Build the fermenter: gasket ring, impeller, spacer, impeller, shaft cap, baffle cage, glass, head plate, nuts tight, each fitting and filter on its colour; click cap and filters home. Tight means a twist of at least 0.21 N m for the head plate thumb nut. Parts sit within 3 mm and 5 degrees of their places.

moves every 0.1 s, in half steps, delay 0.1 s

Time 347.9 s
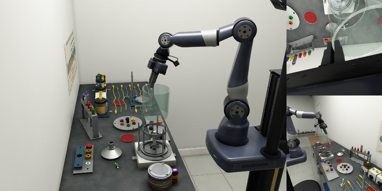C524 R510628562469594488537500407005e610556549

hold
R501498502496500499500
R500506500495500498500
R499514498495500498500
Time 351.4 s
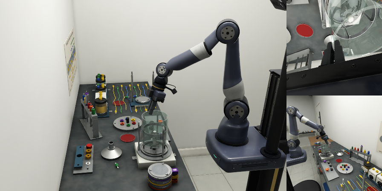C524 R510666562470594484537496407005e592559554

R504516499
hold
hold
hold
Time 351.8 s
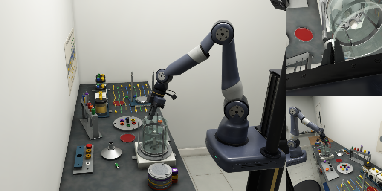C524 R510672562470594484537496407005e589560555

R501502502498498501500
R499510503
R501514502
R502512499
hold
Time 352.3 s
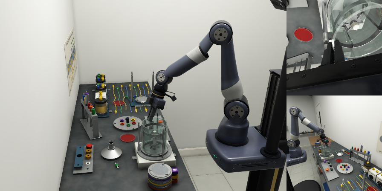C524 R510675562469594484538496407005e587560555

R504500499499500498500
hold
hold
R500498500501500502510
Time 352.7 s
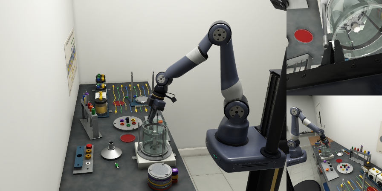C524 R510676562470594485538497407005e586561555

hold
hold
R502500499497500499500
hold
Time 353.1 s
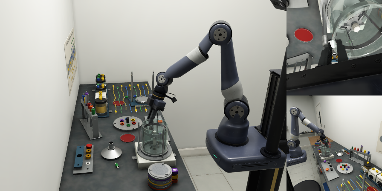C524 R510676562469594485538498407015e586561555

hold
R501484502
R502468499500502500517
R505454496502504495500
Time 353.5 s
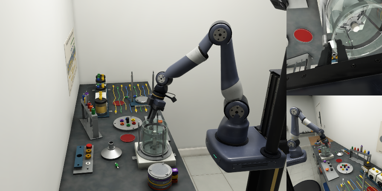C524 R510675562469594484538497407015e587560555

R509446488506504487500
R514450474509506478500
R520462459512510473500
R521472452513512470500
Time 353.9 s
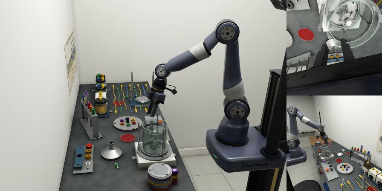C524 R512663558480598490533497406032e593559551

R521480452511510471500
R517492464509508478500
R512500479505506485500
R507502489
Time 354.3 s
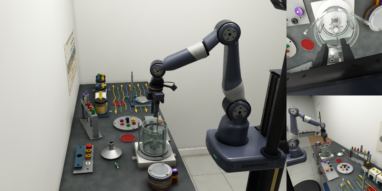C524 R516660549497600499527500404032e591559548

hold
hold
hold
R495490515
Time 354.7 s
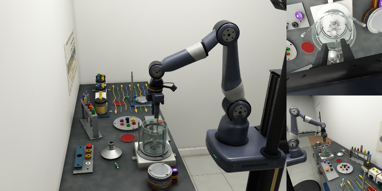C524 R516660548500600500525500403032e590559548

R486482532
R473492562
R463506587
R457520600
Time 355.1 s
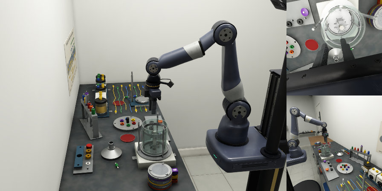C524 R511659560500600499525499403032e586561551

R456526598
R456532598502500499500
R459534599
R458538597
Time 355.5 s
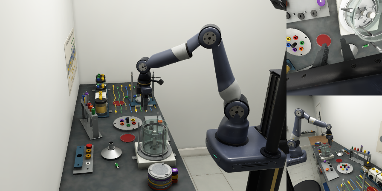C524 R503665579501600499525499403032e576565557

R457540596
R457542596
R459542595
R460546592
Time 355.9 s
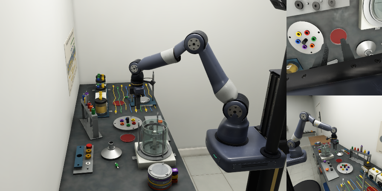C524 R493674600501600499525499403032e563574568

R462548590
R461552588503500501500
R460554586
R463560583
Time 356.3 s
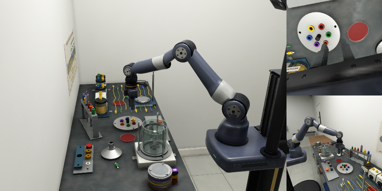C524 R485685619501600500526499403032e553588580

R468562573
R479554550
R488542527
R495522510
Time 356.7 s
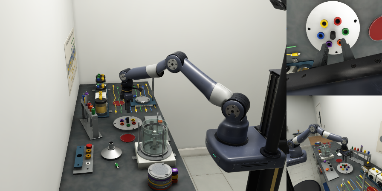C524 R479698633501600499526499403032e545604590

hold
hold
hold
hold
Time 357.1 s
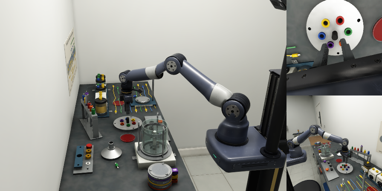C524 R478700634500600500526500403032e544607591

hold
hold
R503498497
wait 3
R504512499
R506526498
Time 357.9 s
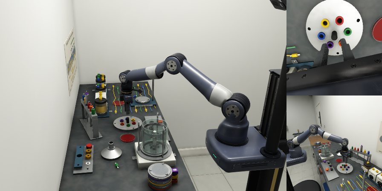C524 R479700634500600500526500403032e544607591

R506538498
R504544501499500503500
R504544499
R502538499
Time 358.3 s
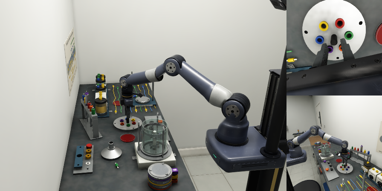C524 R479707633500600500526500403032e543610592

R502532499
R502526499
R502514499
hold
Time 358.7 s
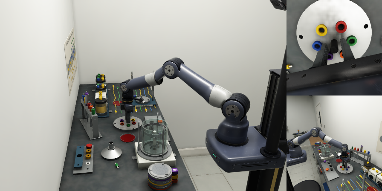C524 R479715633500600499526499403032e542614593

hold
R502498499500500500468
hold
hold
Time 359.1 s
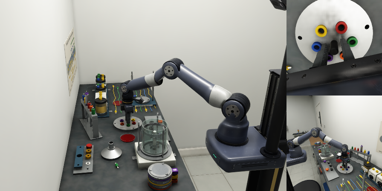C524 R479716633500600499526499403029e542614593

hold
hold
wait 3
R502482499
R501464497
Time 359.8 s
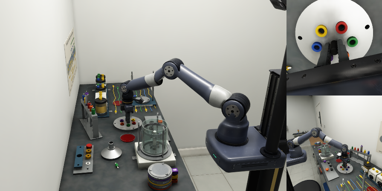C524 R479716633500600499526499403018e541614593

R502432495
R508404487
R515392471
R522398454
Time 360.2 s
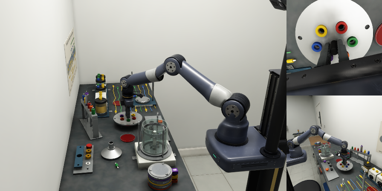C524 R480704632500600499526499403018e544607591

R526406442
R530408434
R534418429
R535422426
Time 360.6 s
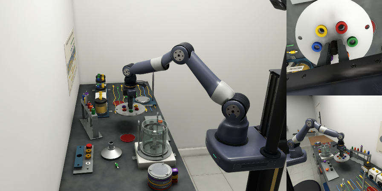C524 R485684621499600499525500403018e552589582

R538426421
R539428418
R538434416
R540438414
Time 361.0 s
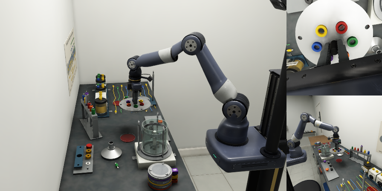C524 R492668604500600500525500403018e563575571

R541440411
R543444411
R541450411
R541454407
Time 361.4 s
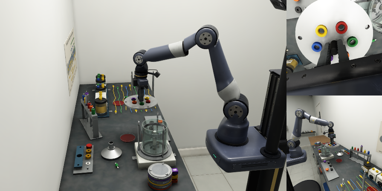C524 R500656585500600500525500403018e576565560

R543458404
R545466404
R544478402
R543494404
